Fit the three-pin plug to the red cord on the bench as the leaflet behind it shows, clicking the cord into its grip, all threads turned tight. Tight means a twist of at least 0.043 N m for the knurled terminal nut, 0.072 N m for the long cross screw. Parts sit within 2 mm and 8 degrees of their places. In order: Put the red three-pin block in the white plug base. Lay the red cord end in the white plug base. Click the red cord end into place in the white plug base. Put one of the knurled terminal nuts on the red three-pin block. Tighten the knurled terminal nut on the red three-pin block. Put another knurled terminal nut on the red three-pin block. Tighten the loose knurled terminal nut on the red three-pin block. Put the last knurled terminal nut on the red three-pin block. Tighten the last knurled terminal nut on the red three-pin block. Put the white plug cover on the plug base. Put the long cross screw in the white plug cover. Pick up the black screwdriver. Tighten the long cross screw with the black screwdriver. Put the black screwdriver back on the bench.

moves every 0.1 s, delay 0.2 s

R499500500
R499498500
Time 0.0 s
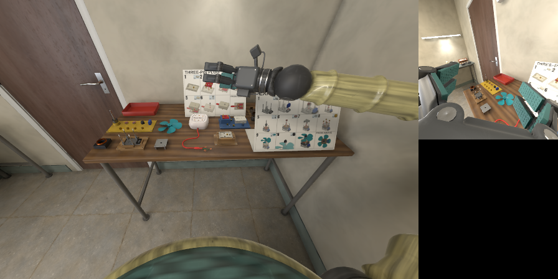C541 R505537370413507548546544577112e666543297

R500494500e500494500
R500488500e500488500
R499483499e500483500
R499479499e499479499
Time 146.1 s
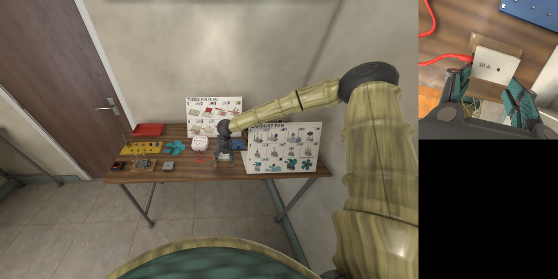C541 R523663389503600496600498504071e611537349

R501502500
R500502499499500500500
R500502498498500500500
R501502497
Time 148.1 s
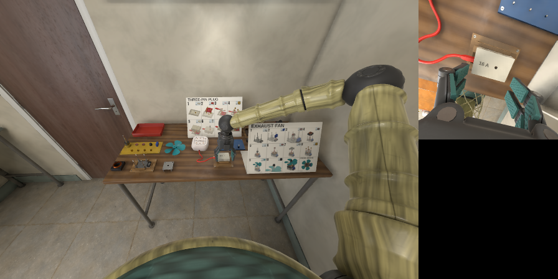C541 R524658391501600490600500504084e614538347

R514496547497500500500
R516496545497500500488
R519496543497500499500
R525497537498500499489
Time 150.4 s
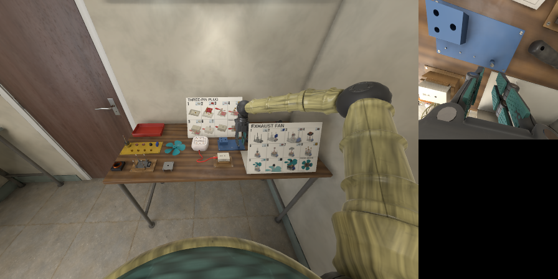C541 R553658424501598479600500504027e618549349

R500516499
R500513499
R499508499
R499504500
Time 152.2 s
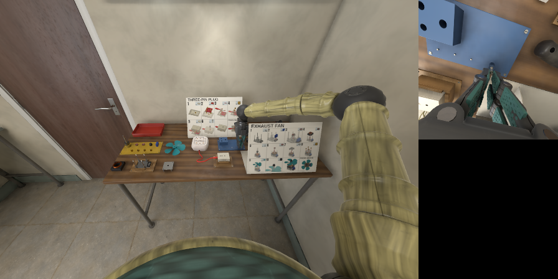C541 R553663424501598479600500504008e617552350

R465475492
R454491487
R456500474
R465500462
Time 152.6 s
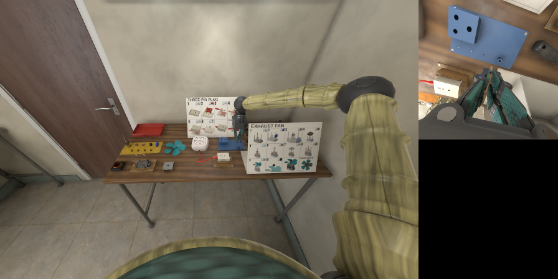C541 R545651423501598480600500504008e615545349

R476499452
R483499448
R486501451
R488503459
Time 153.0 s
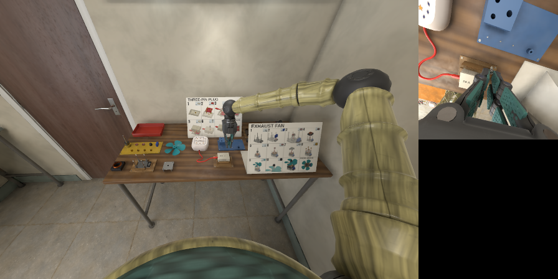C541 R530651408501598480600499504008e611540350

R493505475
R498506491
hold
R500502500
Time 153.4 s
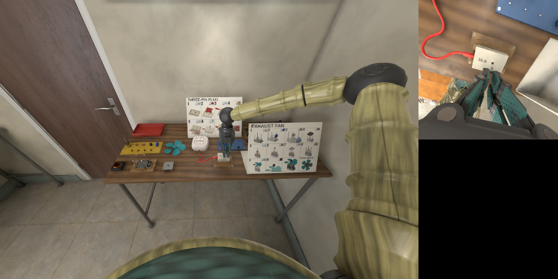C541 R525652391501598480600500504008e614537347

hold
hold
hold
hold
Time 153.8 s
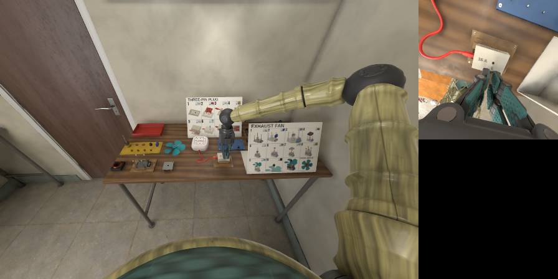C541 R525653391501598479600500504008e614538347

hold
R500500501
R500500503
R500501505
R500502506499500501500
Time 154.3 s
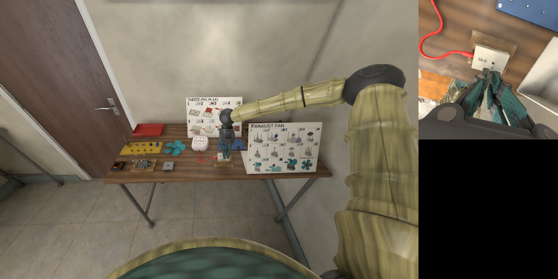C541 R525653391501598479600500504008e614538347

R500503504
R500504501
R499504499
R499503499
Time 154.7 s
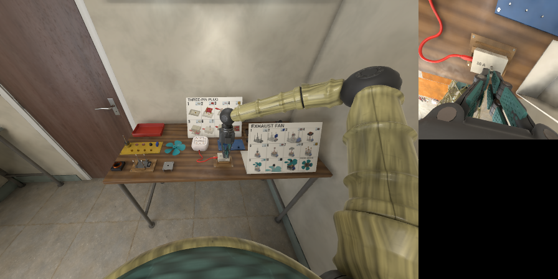C541 R525654393500598478600501504008e614539348

hold
R500500500
hold
hold
R500502500
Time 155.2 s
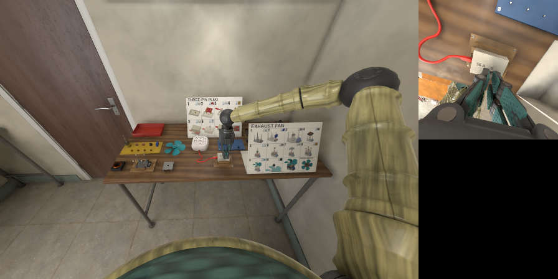C541 R525655393500598478600501504008e613540348

R500504500
R499506500
R499507500
R500506500
R500503500
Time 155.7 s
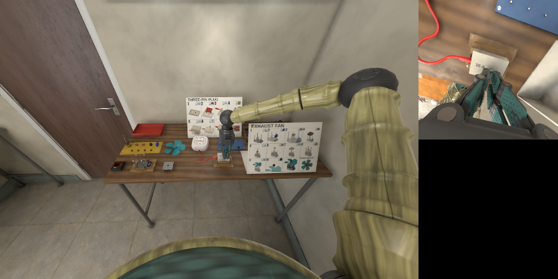C541 R525657393500598478600501504008e613540349

hold
hold
R499500500500500500510
hold
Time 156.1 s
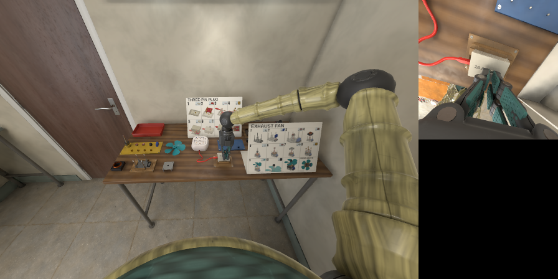C541 R525658393500598479600501504008e613541349

hold
hold
hold
hold
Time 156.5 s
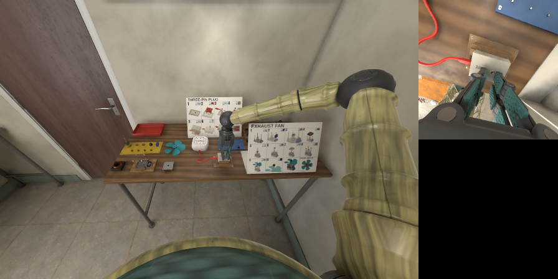C541 R525658393500598479600501504018e613541349

R500497499
R501493502500502499506
R503490514501509494500e490494503
R505489529502518489509
R507493542503526484500
